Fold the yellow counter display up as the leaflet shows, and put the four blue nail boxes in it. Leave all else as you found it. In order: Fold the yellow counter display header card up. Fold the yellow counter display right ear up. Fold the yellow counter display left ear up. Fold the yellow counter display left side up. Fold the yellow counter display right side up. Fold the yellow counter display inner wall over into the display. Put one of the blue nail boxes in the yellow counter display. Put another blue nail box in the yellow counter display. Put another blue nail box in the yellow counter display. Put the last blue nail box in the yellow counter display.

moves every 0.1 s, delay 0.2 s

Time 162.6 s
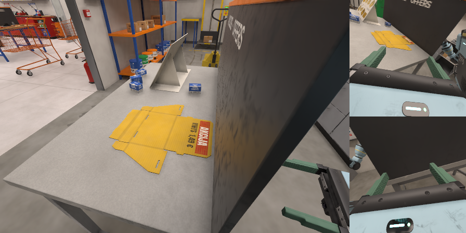C538 R560578290409510541541496591110e622604198 L406567282583507556556487418110e388609195 E492537

hold
E509502
E531506
E563512
E596519
E623525
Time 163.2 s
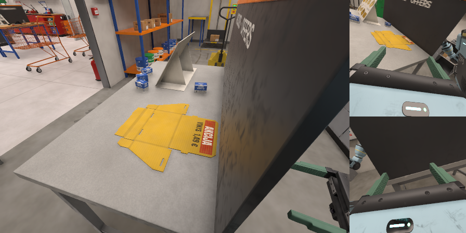C539 R566578283414510551550496586110e618604185 L412567292588507547547487413110e385609208 E498539

E640528
E644529
E646529
E630528
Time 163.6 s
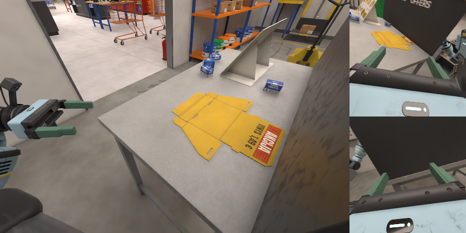C544 R585576246450510586586495551110e583602137 L455564329600507498499487401110e390607270 E527544

E587518
hold
hold
hold
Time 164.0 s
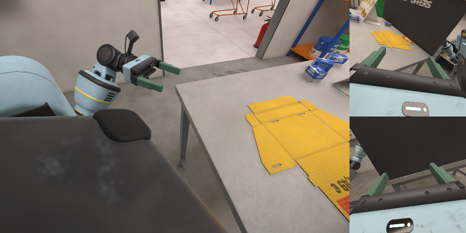C550 R584574207494510599600495506110e531600110 L505562340588507453454487412110e420605316 E554550

hold
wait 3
R500499500 L500499500
R500494500e501490495 L500494500e489488502
R500486500e502479491 L499486500e482475504
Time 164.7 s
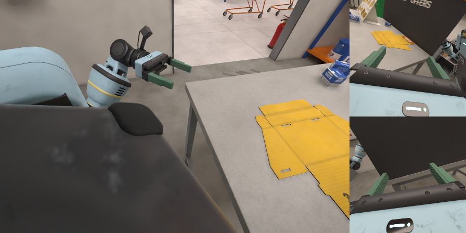C551 R583574205496510599600496504110e528600109 L508562340587507451452487413110e422604318 E555550

R499480500500500499500e503472490 L499479500e481467505
R500475500e505471490 L500475500e484466506
R500473500e506472492 L500474500e488468506
R500477500e504475495 L500477500500500499500e491472503
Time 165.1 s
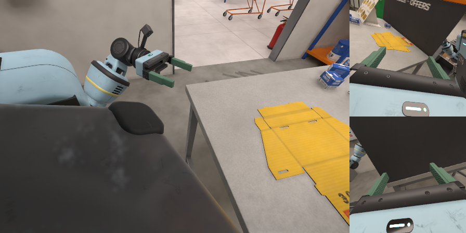C551 R584573206497510599600495504110e532595106 L509561341587507451452487413110e416598321 E555550

R500479500e502477496 L500479500e493474501
R500480500e502477497 L500480500e494474501
R500479500e502477497 L500479500e494473502
R500481500e501477497 L500481500e494474501
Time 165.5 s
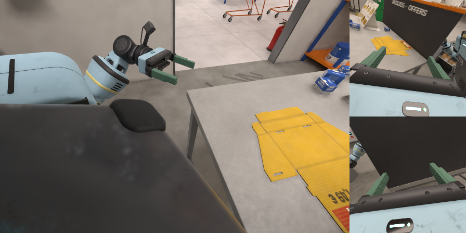C551 R586571208497510599600495504110e535594105 L511560342587506451452488413110e415595324 E555550

R500484500e500477497 L500485500500500501500e494475500
R500491500e498481497 L500491500e494479498
R500498500500500501500 L500498500e495488499
hold
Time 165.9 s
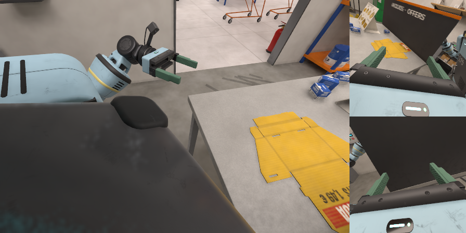C551 R589573209497510599600495504110e537594105 L514562344587507451452487413110e415594326 E555550

hold
hold
hold
hold
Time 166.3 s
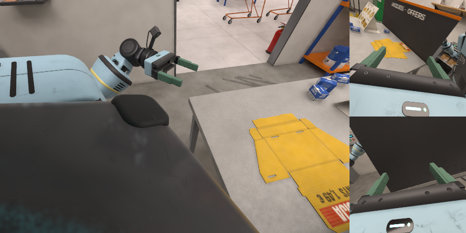C551 R589575210497510599600496504110e537595106 L514564344587507451452487413110e414594326 E555550

B499503498
B498506494
L499500501 B496510491
B495513488
B493516485
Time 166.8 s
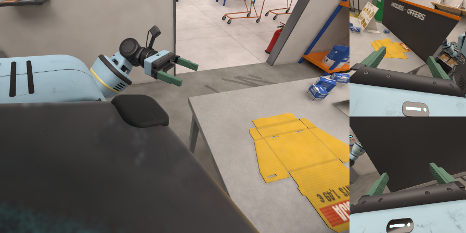C551 R589575210496510599600496504110e536595106 L514563344587507451452487413110e414594326 E555550

B492520482
B491523480
B491526477
B490528475
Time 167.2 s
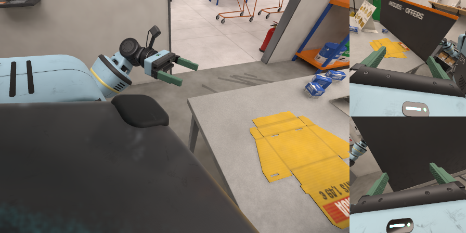C550 R589575210496510599600496504110e535595106 L514563344587507451452487413110e414594327 E555550

B489530473
B488533471
B487535468
B486536467
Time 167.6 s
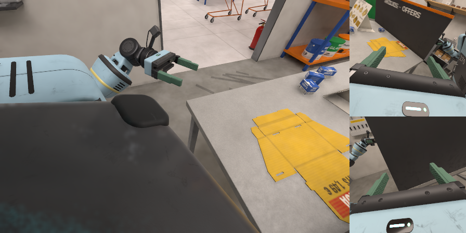C551 R589575210497510599600496504110e534595106 L514563344587507451452487413110e414594328 E555550

B486537466
B486539465
B486540465
B486540465
